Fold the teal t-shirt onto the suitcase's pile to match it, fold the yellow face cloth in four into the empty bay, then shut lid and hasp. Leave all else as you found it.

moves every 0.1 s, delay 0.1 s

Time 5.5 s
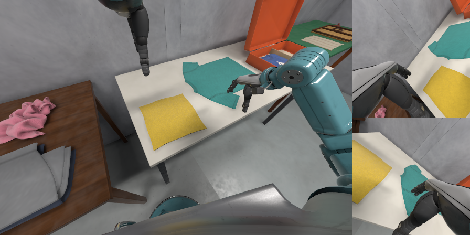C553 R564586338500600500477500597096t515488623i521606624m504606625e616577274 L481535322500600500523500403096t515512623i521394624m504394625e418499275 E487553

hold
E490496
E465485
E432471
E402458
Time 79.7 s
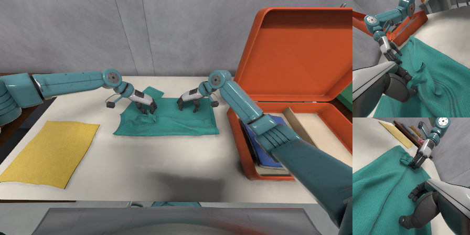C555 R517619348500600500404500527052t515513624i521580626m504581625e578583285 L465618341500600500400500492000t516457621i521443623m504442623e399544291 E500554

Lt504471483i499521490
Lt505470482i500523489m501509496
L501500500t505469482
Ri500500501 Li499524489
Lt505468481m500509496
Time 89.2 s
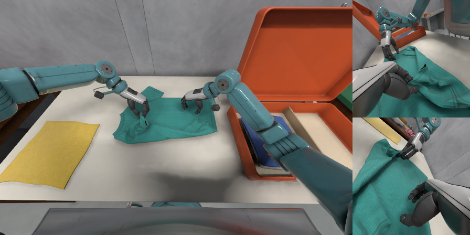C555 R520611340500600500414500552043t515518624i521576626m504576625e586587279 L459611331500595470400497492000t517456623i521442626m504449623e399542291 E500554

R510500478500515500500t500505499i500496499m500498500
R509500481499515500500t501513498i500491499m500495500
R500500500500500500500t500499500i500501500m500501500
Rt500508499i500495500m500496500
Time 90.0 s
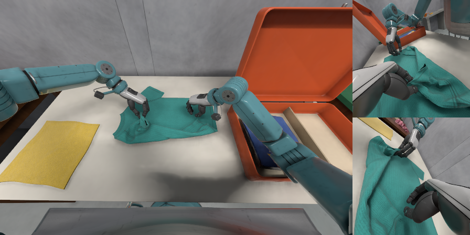C555 R523611334500600501423499563008t517540620i520559623m504567624e590590273 L459611331500595470400497492000t517456623i521442626m504449623e399542291 E500554

Rt498476506i501516503m500508502
hold
hold
Rt500499500i500499500m500499500
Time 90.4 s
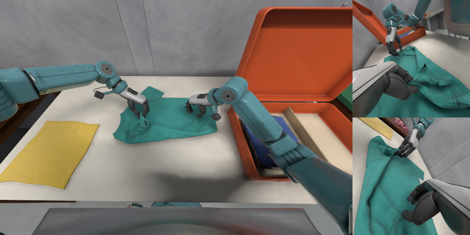C555 R523611334500600501423499563032t515524624i521571625m504571625e590590273 L459611331500595470400497492000t517456623i521442626m504449623e399542291 E500554

R501501499m500498500
Rt500504500i500499500m500498500
R502501498t500501500i500501500m500501500
R502501498t501509498i500496499m500498499
R503502498t500501500i500499500m500498500
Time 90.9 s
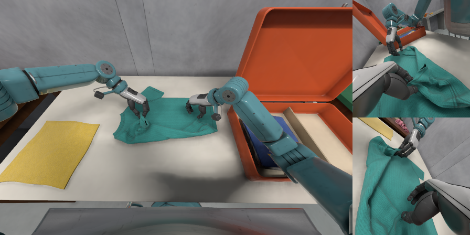C555 R523611334500600501423499563031t515525624i521571625m504570625e590590273 L460611331500595470400497492000t517456623i521442626m504449623e399542291 E500554

R503502498t500502501i500497501m500496501
R503501498t499500501m500496501
R503501497t500503500i500497500m500495500
Rt500504500i500495500m500495500
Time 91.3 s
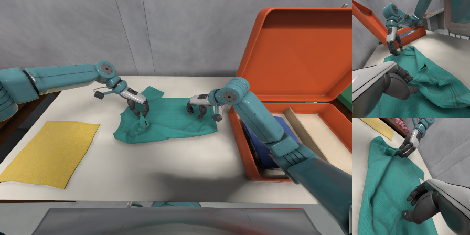C555 R524611333500600501422499563024t515528624i521567625m504566626e591590273 L460611331500595470400497492000t517456623i521442626m504449623e400542292 E500554

R503502498t500504499i500497499m500498499
R504502497t501517495i499489497m500494498
Rt500502500i500497500m500495500
R502501500t499499501i500499501
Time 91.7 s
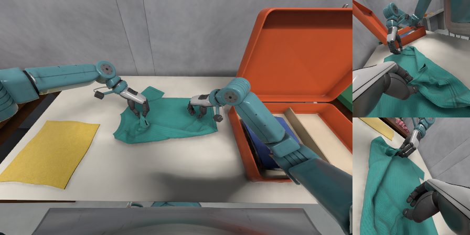C555 R525611333500600501422499563012t516535623i521562624m504562625e592590272 L460611331500595470400497492000t517456623i521442626m504449623e400542292 E500554

Rt499496503i501500502m500499501
Rt500505499i500496499m500498499
Rt503523491i499485494m500492496
Rt505535482i498477489m500488494
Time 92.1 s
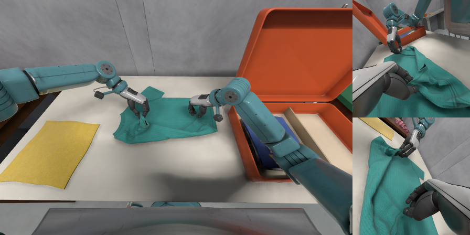C555 R525611333500600501422499563007t515536624i521559625m504558625e592590273 L460611331500595470400497492000t517456623i521442626m504449623e399542292 E500554

Rt504528485
Rt500489504i500504502m500506503e511490504
R501501500t499485505i499506503m500508504e521478509
R501498501501500500500e524471512
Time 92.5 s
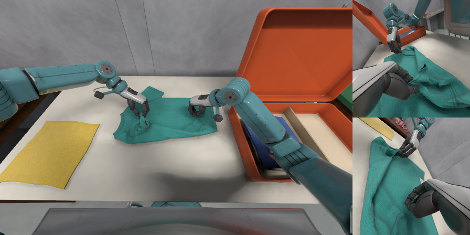C555 R524611333500600501422500563000t515549620i523554624m504551622e593589273 L459611331500595470400497492000t517456623i521442626m504449623e399542292 E500554

Ri499503501e522470511
Rt500498500e519470511
Ri499500500e517469511
R500501500i500499500e514469510 L500501500
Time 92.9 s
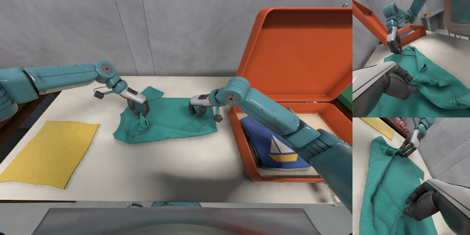C555 R524611333501600502422499563009t514535624i521559626m504558625e602577278 L459611331500595470400497492000t517456623i521442626m504449623e399542291 E500554

Re511469510
Rt501500501e509469510
Re507470509
Re505470509
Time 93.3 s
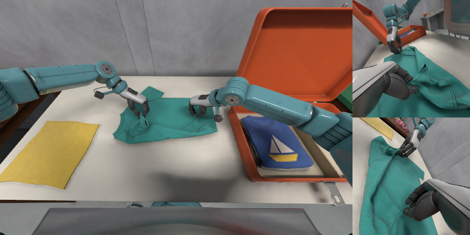C555 R524611333500600502422499563008t515535624i521558626m504558626e607563283 L459611331500595470400497492000t517456623i521442626m504449623e399542292 E500554

Re503472508
hold
R501500500
hold
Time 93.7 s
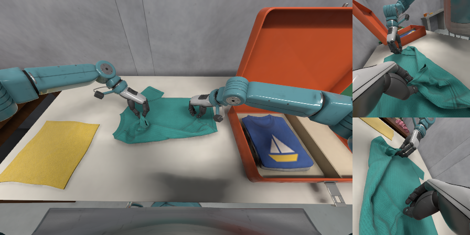C555 R524611333500600502422499563008t515535625i521558626m504558626e608553286 L459611331500595470400497492000t517456623i521442626m504449623e399542291 E500554

R500500500
hold
R500500499500501500500t500498500i500503500m500503500
R500500498500502500500
R501501496499503500500t500497500m500503500
